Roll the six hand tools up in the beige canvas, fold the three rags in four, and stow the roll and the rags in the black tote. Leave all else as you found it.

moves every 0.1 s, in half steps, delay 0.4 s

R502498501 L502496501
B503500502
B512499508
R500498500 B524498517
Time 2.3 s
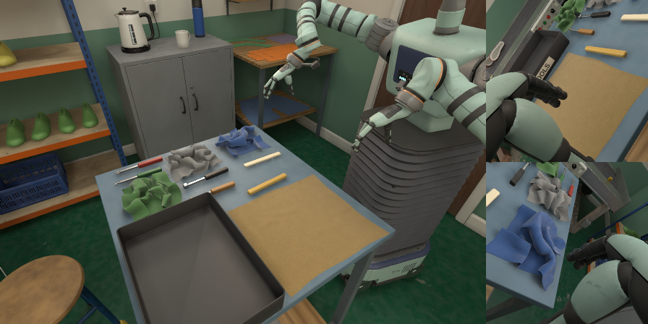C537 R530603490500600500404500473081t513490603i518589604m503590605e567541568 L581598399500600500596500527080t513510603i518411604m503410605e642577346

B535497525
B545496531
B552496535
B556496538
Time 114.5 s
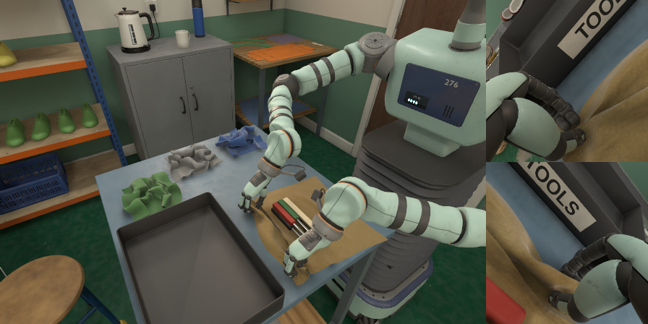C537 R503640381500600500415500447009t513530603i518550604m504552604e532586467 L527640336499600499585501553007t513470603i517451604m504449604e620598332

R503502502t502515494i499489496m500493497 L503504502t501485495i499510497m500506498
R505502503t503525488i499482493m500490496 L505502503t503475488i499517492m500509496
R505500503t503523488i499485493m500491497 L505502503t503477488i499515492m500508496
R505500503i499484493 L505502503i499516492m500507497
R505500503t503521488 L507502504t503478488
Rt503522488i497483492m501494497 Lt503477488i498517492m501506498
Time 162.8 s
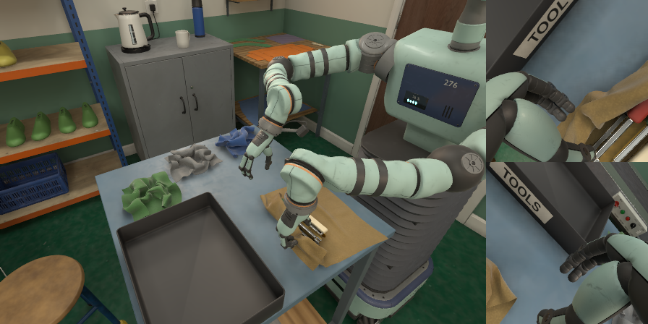C537 R506617395507600505416509447045t513511604i518568605m503568605e528576480 L529628351551580531568440543040t513487605i518434605m503434605e598579351

hold
L501498506
L496500507499500502500
L492502509
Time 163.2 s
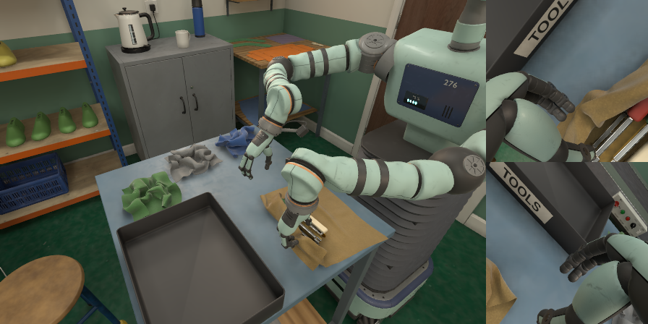C537 R506617395507600505416509447045t513511604i518568605m503568605e528576480 L530627351551580531568440543040t513487605i518434605m503434605e598580350

L491502511498500503500
L491502511
L492502509500500504500
L493502512
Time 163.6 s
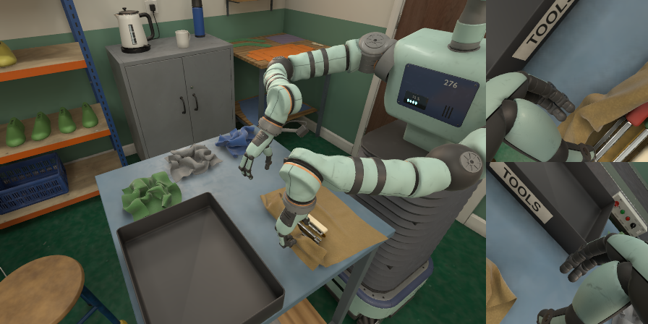C537 R506617395507600505416509447045t513511604i518568605m503568605e528576480 L528628352551580531568441543040t513487605i518434605m503434605e597579352

L494502510498500503500
L496502510
L497500508498500503500e485472543
Le491482525
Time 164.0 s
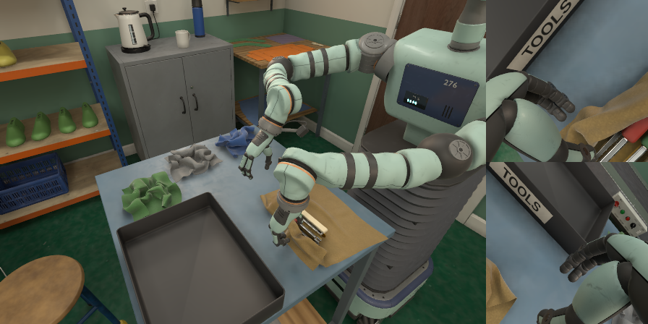C537 R506617395507600505416509447045t513511604i518568605m503568605e528576480 L524629354549582531569442543040t513487605i518434605m503434605e594575359

hold
L509496501
hold
Lt500502500i500499500m500499500
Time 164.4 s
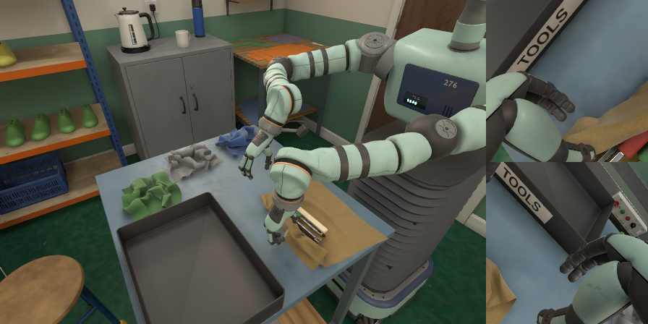C537 R506617395507600505416509447045t513511604i518568605m503568605e528576480 L522630356547583529570444544040t513487605i518434605m503434605e591571365

L511500505t500507500i500494500m500493500e505516484
L512502507t500510500i500491500m500491500e511528471
L515504507
L517504506
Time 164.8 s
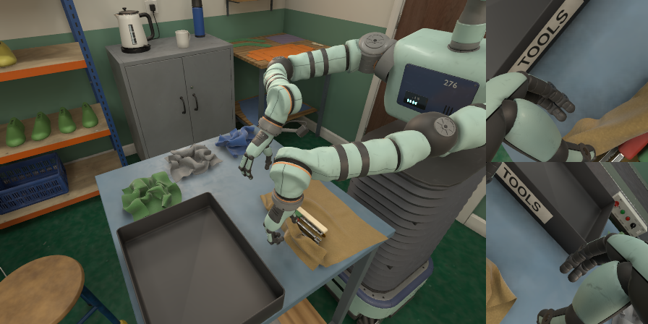C537 R506617395507600505416509447045t513511604i518568605m503568605e528576480 L522630356547583529570444544040t513487605i518434605m503434605e591570366

L516502508
L515502510
L516500508
L516496508
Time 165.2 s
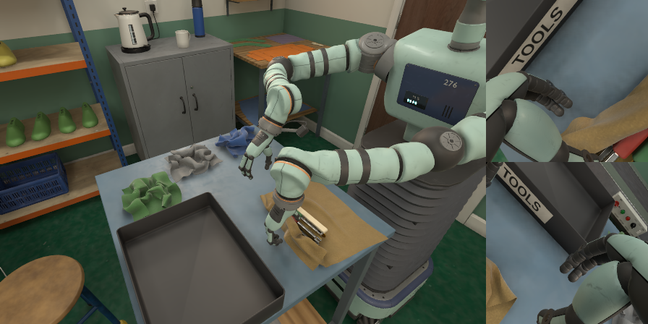C537 R506617395507600505416509447045t513511604i518568605m503568605e528576480 L523632357547583529570445544058t513496605i518425605m503425605e594577359

L517496506
L517496506
L516496508
L515496507
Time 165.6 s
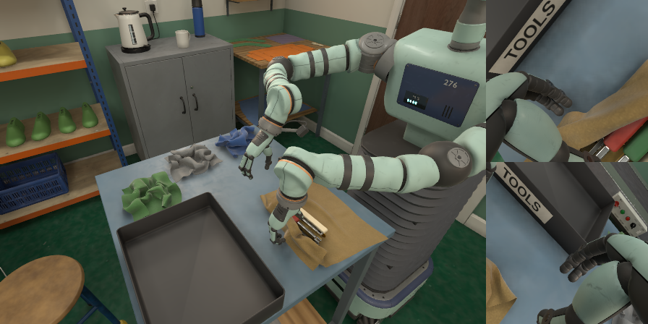C537 R506617395507600505416509447045t513511604i518568605m503568605e528576481 L526633359547583529571445544059t513497605i518425605m503425605e597581355

L515496507
L515494507
L513494506501500498500
L511494505502500497500
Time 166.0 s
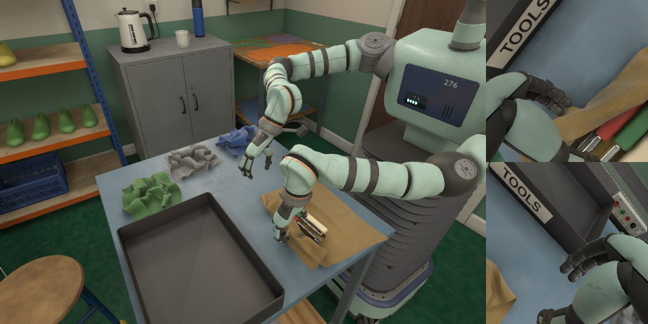C537 R506617395507600505416509447045t513511604i518568605m503568605e528576480 L528633360547583529571445544059t513497605i518425605m503425605e598584352

L511490505502500497500
L510488504502500497500
L510488504503500495500
L508488503
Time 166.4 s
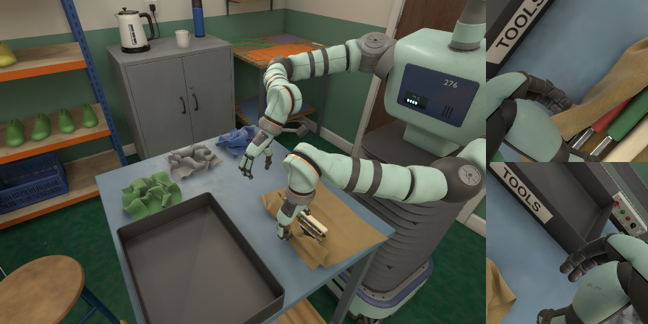C537 R506617395507600505416509447045t513511604i518568605m503568605e528576480 L530632362548583529570444544059t513497605i518425605m503425605e600586351

L506490501501500498500
hold
L504496500
hold
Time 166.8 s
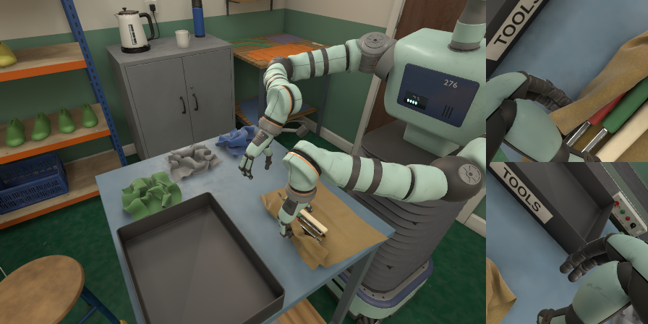C537 R506617395507600505416509447045t513511604i518568605m503568605e528576480 L531631362551581531568441543059t513497605i518425605m503425605e600586351

hold
L496496495499500502500
L489496491497500505500
L486494489497500508500
L484494488497502508500
L489490488495506508500
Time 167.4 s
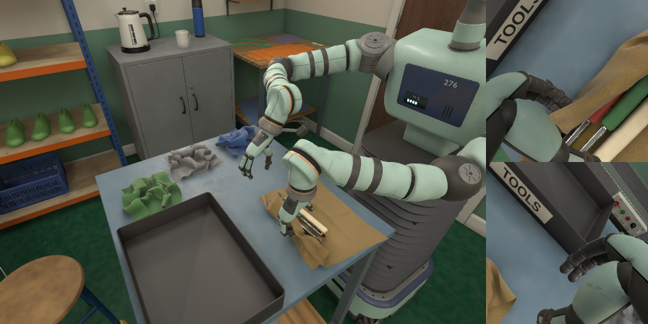C537 R506617395507600505416509447045t513511604i518568605m503568605e528576480 L532630362551580531568440543059t513497605i518425605m503425605e600585351

L495486490494512510500
L502484489495518511500
L505482489497522512500
L506478490496526514500
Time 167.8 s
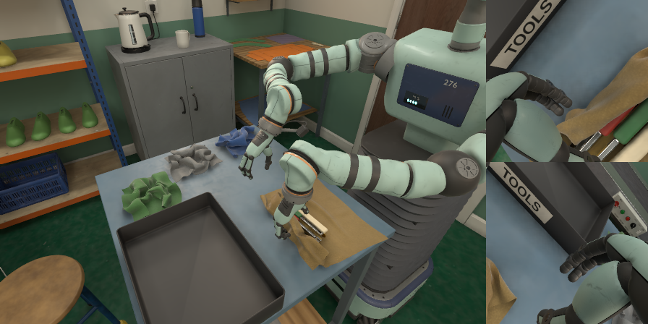C537 R506617395507600505416509447045t513511604i518568605m503568605e528576480 L528630360548583529571444543059t513497605i518425605m503425605e598583352

L506478490495530516500
L507478488495530516500
L507478488496528514500
L506482490499528513500
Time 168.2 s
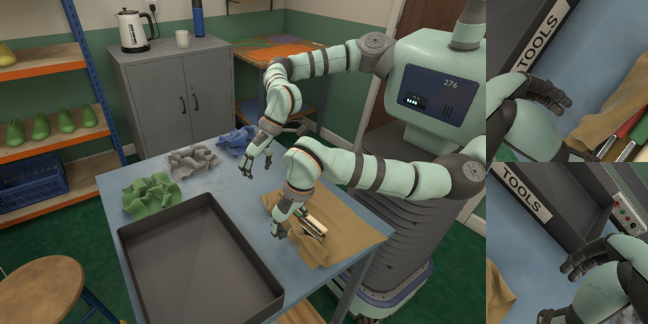C537 R506617395507600505416509447045t513511604i518568605m503568605e528576480 L526627357543588519582453534059t513497605i518425605m503425605e601584347

L508488491500530512500
L508490491501530510500
L510494492504532509500
L510498492505532510500
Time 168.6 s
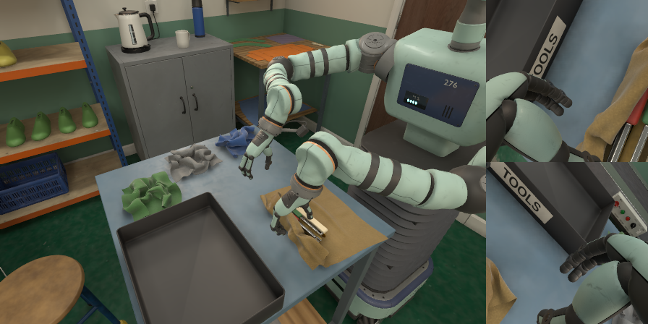C537 R506617395507600505416509447045t513511604i518568605m503568605e528576480 L527623354536593508591463518059t513497605i518425605m503425605e604586343

L509498494505530510500
L509498494505530508500
L510496492505532508500
L510498492504532509500
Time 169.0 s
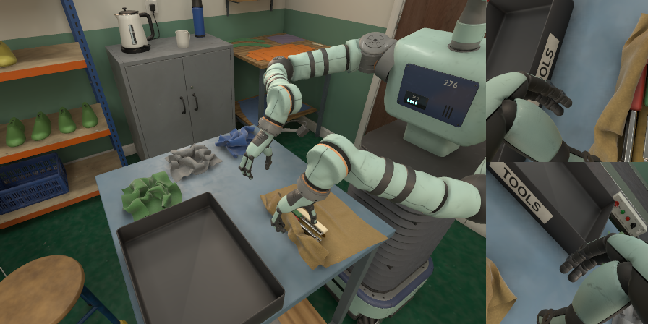C537 R506617395507600505416509447045t513511604i518568605m503568605e528576480 L528622352530596500595470495059t513497605i518425605m503425605e608588339

L509498494505530510500
L510498492505530510500
L510498492504530509500
L509498494505532508500
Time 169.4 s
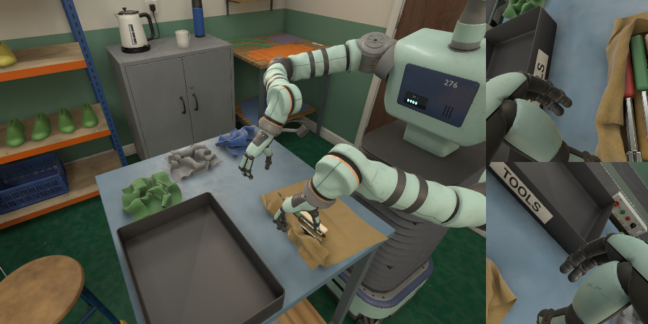C537 R506617395507600505416509447045t513511604i518568605m503568605e528576480 L529622350523597498593478471059t513497605i518425605m503425605e611591336

L509498494505532508500
L510498492504530509500
L510498492505530510500
L510498492505530510500
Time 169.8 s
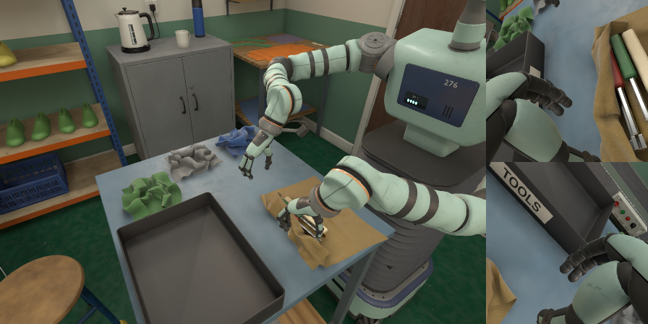C537 R506617395507600505416509447045t513511604i518568605m503568605e528576480 L530622348514599497583487447059t513497605i518425605m503425605e613593335

L509498494504528509500
L508498495503524507500
L507496497502520504500
L505496496501514503500
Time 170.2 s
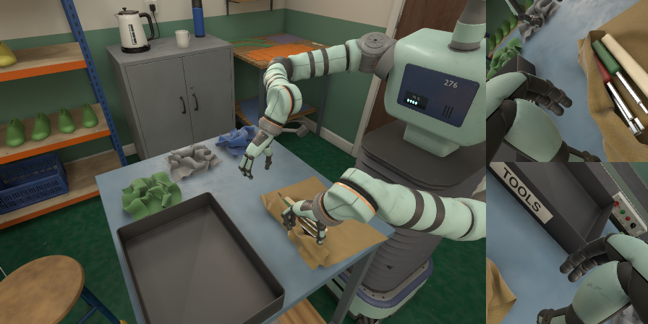C537 R506617395507600505416509447045t513511604i518568605m503568605e528576480 L531623347507600498571494430059t513497605i518425605m503425605e614593335

L504496498501508503500
hold
hold
hold
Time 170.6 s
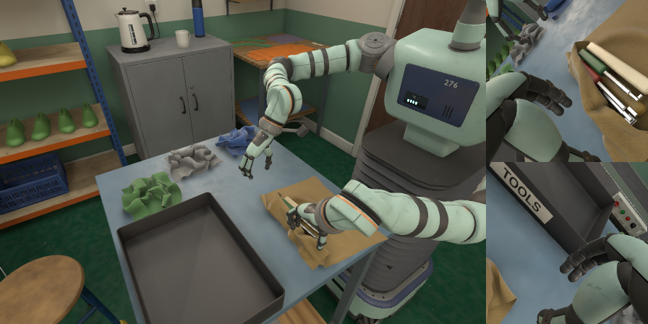C537 R506617395507600505416509447045t513511604i518568605m503568605e528576480 L532623345501600500556499417059t513497605i518425605m503425605e613593335

hold
L502498501
hold
hold
L502496501
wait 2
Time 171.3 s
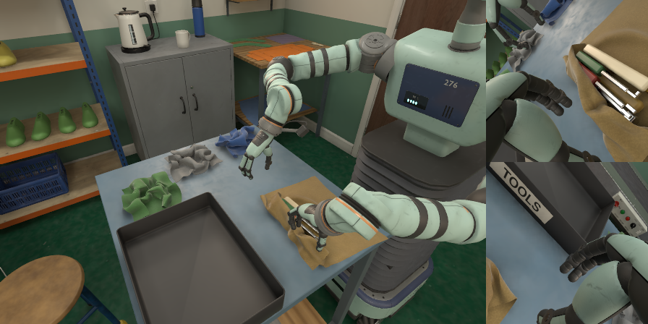C537 R506617395507600505416509447045t513511604i518568605m503568605e528576480 L532623345500600500553500415059t513497605i518425605m503425605e613592335

L504500500503500502500
L504502500507500504500
L506504499508500505500
L506504499510500506500
L506506499511500509500
L504506500511500509500
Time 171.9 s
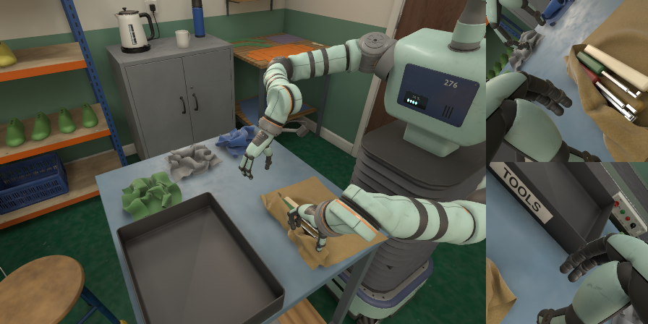C537 R506617395507600505416509447045t513511604i518568605m503568605e528576480 L532623345499600502553502415059t513497605i518425605m503425605e613593335

L504506500512500507500
L504506500512500507500
L506506499512500507500
L507506500512500507500
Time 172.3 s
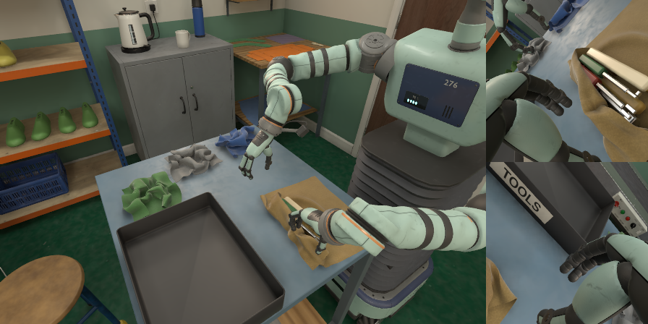C537 R506617395507600505416509447045t513511604i518568605m503568605e528576480 L532625345493599510553512416059t513497605i518425605m503425605e615596335

L504506500512500507500
L504506500510500506500
L504506500510500506500
L504506500512500507500
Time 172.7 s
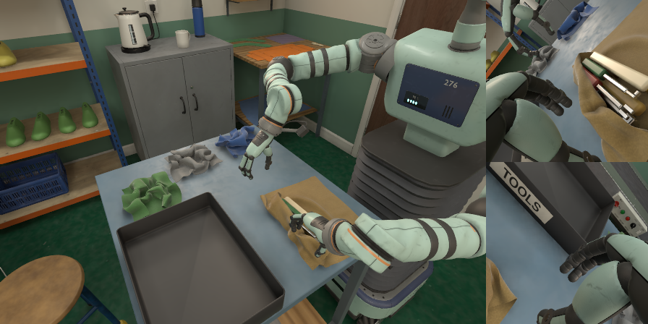C537 R506617395507600505416509447045t513511604i518568605m503568605e528576480 L533627345488597519552522418059t513497605i518425605m503425605e617599335

L504508500510500506500
L504508500507500504500
L504508500503500502500
L504508500502500501500
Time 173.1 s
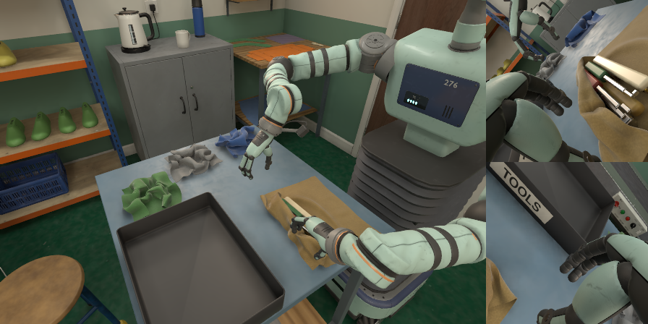C537 R506617395507600505416509447045t513511604i518568605m503568605e528576480 L533629345483595527550532420059t513497605i518425605m503425605e618601336

L503510502
L503510502
L502510501
L502510501
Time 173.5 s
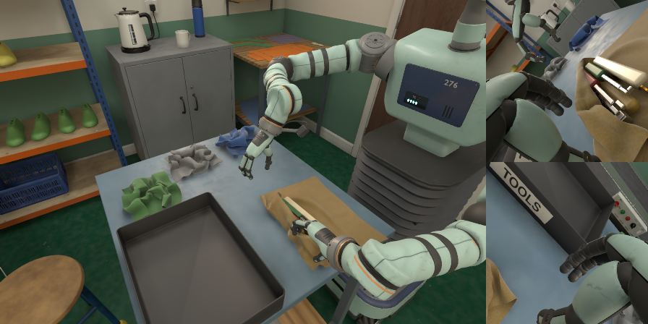C537 R506617395507600505416509447045t513511604i518568605m503568605e528576480 L533632345480593532549537421059t513497605i518425605m503425605e619603337

L502510501
L503508502
L503502502
hold
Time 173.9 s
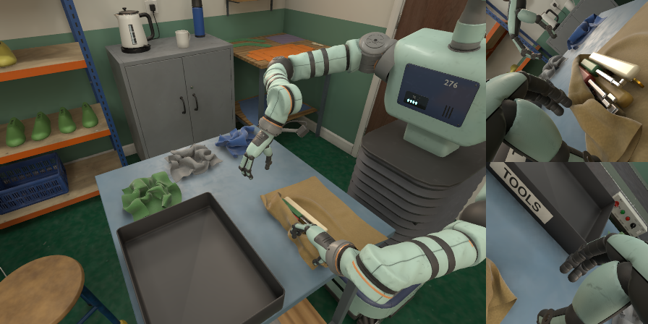C537 R506617395507600505416509447045t513511604i518568605m503568605e528576480 L533635345480593532550537422059t513497605i518425605m503425605e619603338

Lt501501499
L502502501502500501500
hold
hold
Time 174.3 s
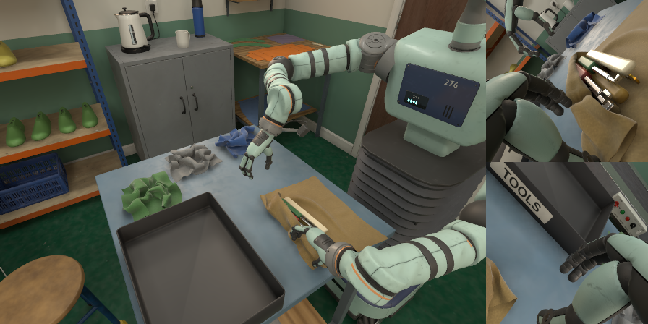C537 R507617395507600505416509447045t513511604i518568605m503568605e528576480 L533636345480593531550537421059t512496605i518425605m503425605e618604338

L502500501498500503500
L498500499497500505500
L498500496497500508500t499502500
L498500496497500508500
L498500496496500507500t498502501
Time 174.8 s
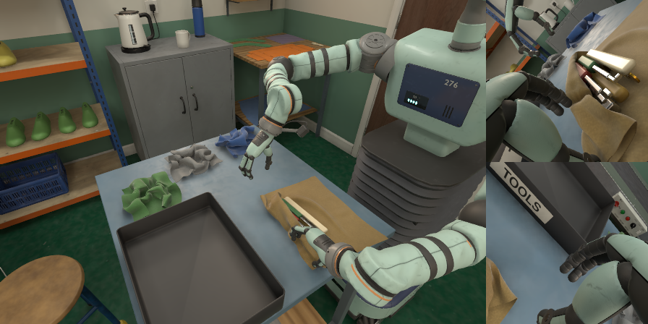C537 R507617395507600505416509447045t513511604i518568605m503568605e528576480 L533636345480593531549537421059t513496604i518425605m503425605e618604338

L496500495496500507500t498503501
L496502495497500508500
L498502496497500508500t497504500
L498502496496502507500
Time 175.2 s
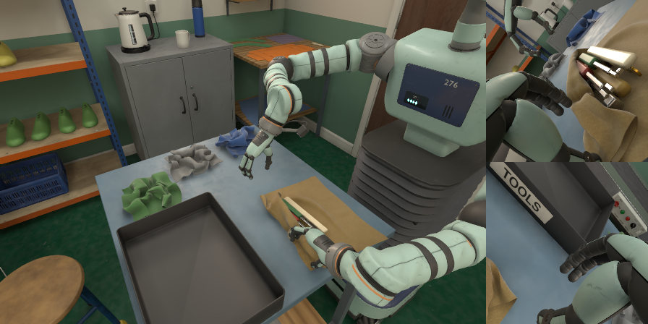C537 R506617395507600505416509447045t513511604i518568605m503568605e528576480 L532636344475593529548537420058t514496604i518425605m503425605e619604338

L496504495496502507500t496504499
L496504495497500508500
L497502493497500508500t496505499
L497502493496500507500
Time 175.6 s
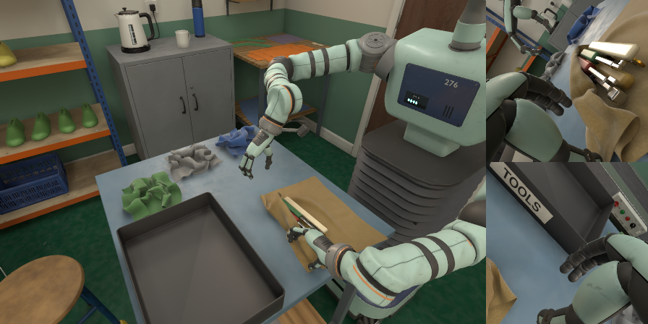C537 R507617395507600505416509447045t513511604i518568605m503568605e528576480 L531636343471592526546537420058t514495605i518425605m503425605e619604338

L496502495496500507500
L496502495497500508500t499505499
L497502493497500508500t499505499
L497502493496500507500
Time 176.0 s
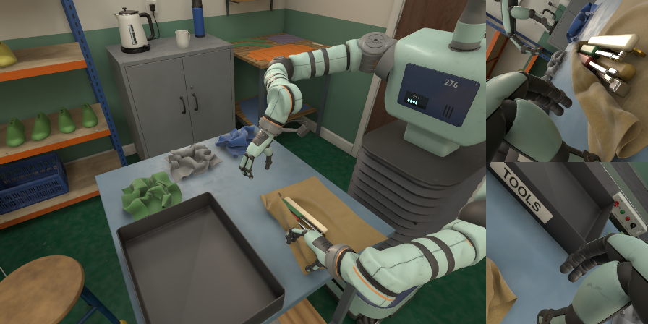C537 R507617395507600505416509447045t513511604i518568605m503568605e528576480 L529636342467591523544537418058t512496605i518425605m503425605e618604339

L496502495496500507500
L496502495497500508500
L497502493497500508500t500504500
L497502493496500507500
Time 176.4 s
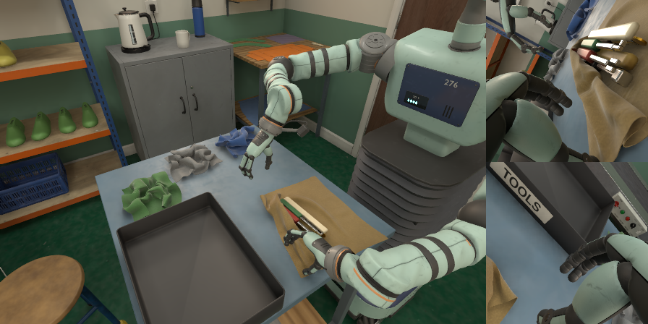C537 R507617395507600505416509447045t513511604i518568605m503568605e528576480 L528636340462590521542536417059t512497604i518425605m503425605e618604339

L494502494496500507500
L494502494497500508500t500504500
L494502494497502508500t501503500
L494504494496502507500
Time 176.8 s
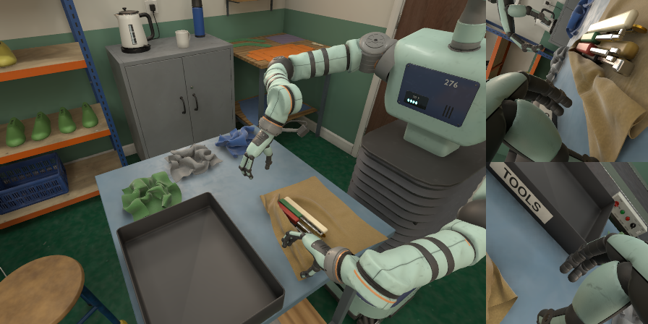C537 R507617395507600505416509447045t513511604i518568605m503568605e528576480 L526636339458589518541536416060t511498604i518425605m503425605e618604339

L494504494496500507500
L494504494497500508500
L494504494497500508500
L496504495496500507500t501503499
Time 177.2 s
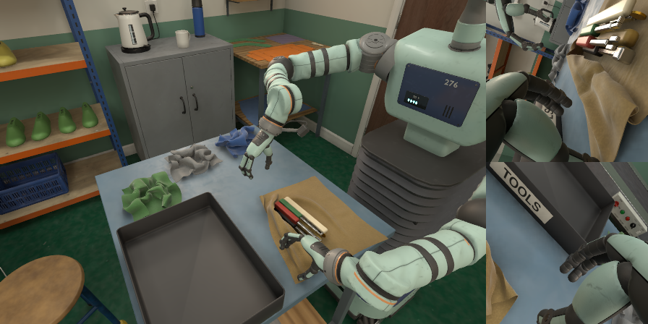C537 R507617395507600505416509447045t513511604i518568605m503568605e528576480 L524636337453587515538535415060t512498605i518425605m503425605e617604339

L499502494497500505500
L499502497t501503499
hold
hold
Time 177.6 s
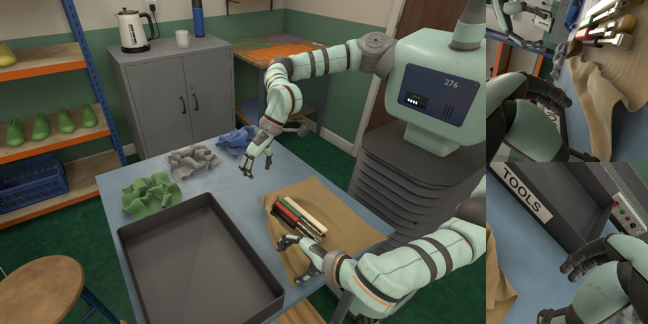C537 R507617395507600505416509447045t513511604i518568605m503568605e528576480 L522636336449585512537534414060t512498605i518425605m503425605e617603340

Lt501502500
R503498502 L506500501 B501500500
R508498505 L511500505t501502501 B504500500
R513498506 L515500507502500501500 B507500500
R516498508 L516500508 B509500500
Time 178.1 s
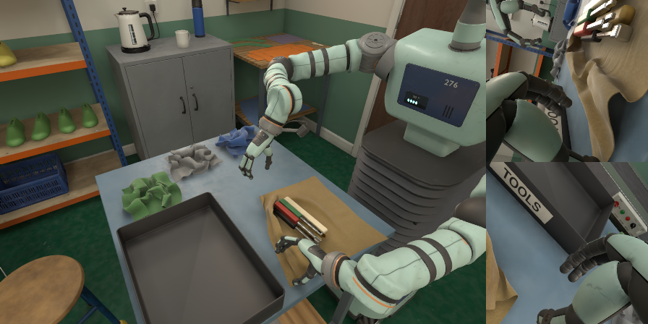C537 R506617395507600505416509447045t513511604i518568605m503568605e528576480 L522637335447584510536533413060t512498604i518425605m503425605e616603340

R520498510 L522502509t502502500 B510499500
R523498512 L525502513t502502500 B512499500
R525498513 L526502514 B514500500
R525498513 L526502514 B515500499
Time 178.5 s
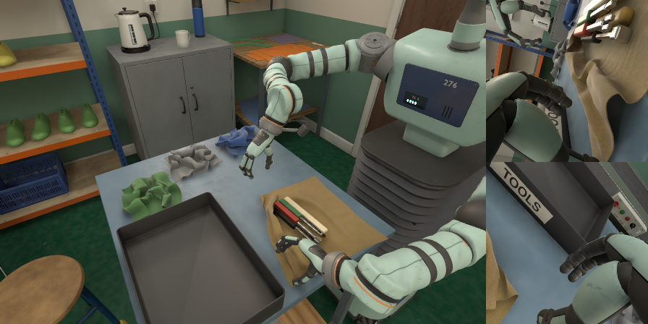C537 R507617395507600504416508447045t513511604i518568605m503568605e527576480 L522637335447584511536534413060t512498604i518425605m503425605e617605339

R528498513 L528502513t503501500 B515499499
R527498514 L529502514 B515499500
R524498515 L527502514 B514500500
R523496512 L523502512 B512500500
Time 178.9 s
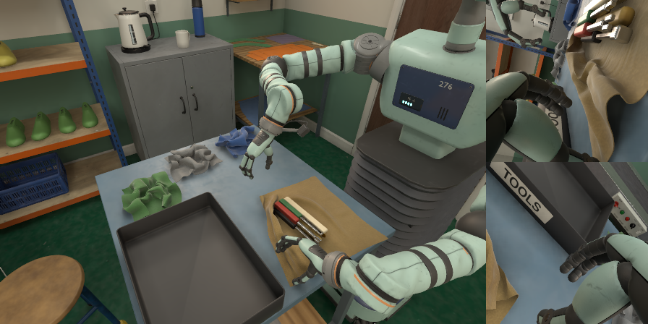C537 R507617395507600504416508447045t513511604i518568605m503568605e522576481 L522637335447584510536534413060t512498605i518425605m503425605e618611336

R522496509 L521502511 B511499500
R518496509 L518502509 B509499500
R512498507 L514502508 B507500499
R507498504 L508502505 B504500499
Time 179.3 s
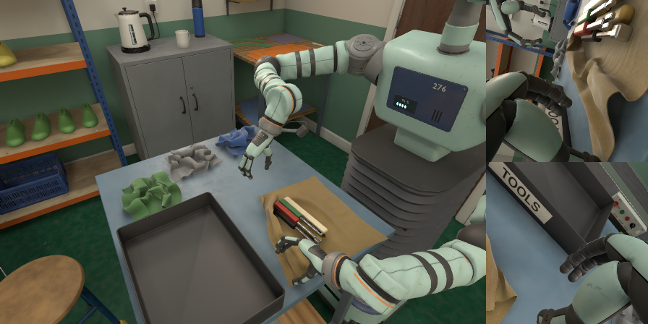C537 R506617395507600504415508447045t513511604i518568605m503568605e517575480 L522637335447584510536533413059t513497605i518425605m503425605e619615332

L505502503t502502500
hold
hold
hold
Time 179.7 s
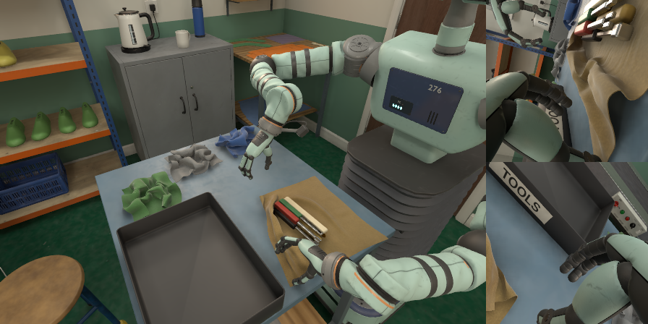C537 R506617395507600505415509447045t513511604i518568605m503568605e513575480 L521636335447584510536533413060t513497605i518425605m503425605e619618330

R501498498500496500500t500497500i500502500m500503500 L502498501500500500500
R500500496500492500500
R500500493501486498500i500502500
R501500491503480499500
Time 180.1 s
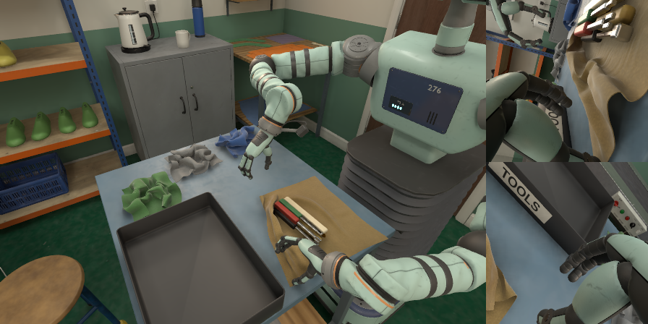C537 R506617395507600505415509447045t513511604i518568605m503568605e513575480 L522637335447584511536534413060t512497605i518425605m503425605e619618330

R501502487503474499500
R502502485501470498500 Lt502501499
R501502484501468498500
R501502484503466499500 Lt502500500
